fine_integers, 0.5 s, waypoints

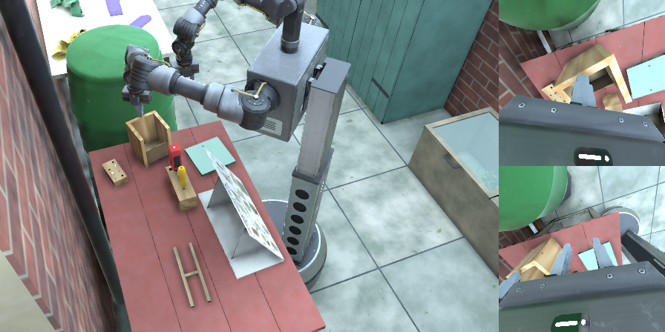R 505 -54 237, 0 0 -100, -75 -66 0, 40. L 617 146 198, 1 0 -100, -96 -27 -1, 0. Base. Camera -359 1340 1576, 24 -61 -75, -91 -41 4
50502,-5414,23717,-28653,12883,18,3972,61664,14602,19819,-25039,18933,-120,0,0,0,0

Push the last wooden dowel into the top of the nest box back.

50316,-5435,23627,-28669,12879,78,3972,61613,14607,17130,-25102,18949,-101,15,2,0,0
